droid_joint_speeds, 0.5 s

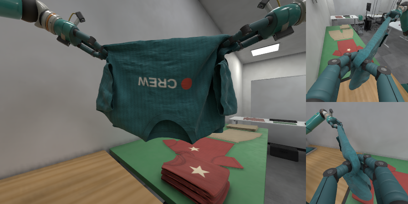R joints 40 77 13 99 116 -69 69, 482 -316 496, 60 74 -31, 78 -63 0, 0, tips 0 -10 146, 12 5 147, -12 4 148. L joints 98 44 -44 43 -54 80 -143, 625 75 498, 16 -89 -43, -98 -17 -1, 0, tips 0 8 145, 12 -5 148, -12 -5 147. Torso joints 488. Base. Head -12 0. Camera 197 -19 318, 98 -21 0, -21 -98 0

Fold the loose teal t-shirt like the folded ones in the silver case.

[0.00, 0.00, 0.00, -0.01, 0.00, 0.00, 0.00, 1.00, 0.000, 0.000, 0.000, 0.000, 0.000, 0.000, 0.000, 0.000, 0.000, 0.00, -0.01, 0.00, -0.01, 0.00, 0.00, -0.01, 1.00, 0.000, 0.000, 0.000, 0.000, 0.000, 0.000, 0.000, 0.000, 0.000, 0.000, -0.005, 0.034, -0.402, 0.00, 0.00]
